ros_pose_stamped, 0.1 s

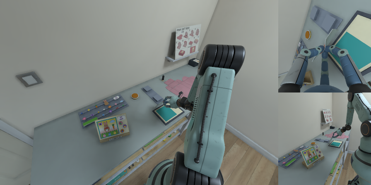R 392 -339 125, 76 0 -65, -65 1 -76, 1, tips 0 -9 147, 7 5 147, -7 5 147. Base. Camera 38 163 769, 60 -41 -68, -56 -83 0
pose: {position: {x: 0.3919, y: -0.3387, z: 0.1252}, orientation: {x: -0.638, y: 0.646, z: -0.294, w: 0.298}}
gripper: {position: 0.0014}
thumb: {thumb_x: 0.0000, thumb_y: -0.0091, thumb_z: 0.1473}
index: {index_x: 0.0071, index_y: 0.0047, index_z: 0.1468}
middle: {middle_x: -0.0072, middle_y: 0.0048, middle_z: 0.1468}
base: {forward: 0.0000, left: 0.0000, turn_left: 0.000}

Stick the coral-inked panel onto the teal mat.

pose: {position: {x: 0.3915, y: -0.3382, z: 0.1239}, orientation: {x: -0.639, y: 0.646, z: -0.293, w: 0.298}}
gripper: {position: 0.0000}
thumb: {thumb_x: 0.0000, thumb_y: -0.0060, thumb_z: 0.1456}
index: {index_x: 0.0059, index_y: 0.0020, index_z: 0.1456}
middle: {middle_x: -0.0053, middle_y: 0.0020, middle_z: 0.1456}
base: {forward: 0.0000, left: -0.0001, turn_left: 0.000}
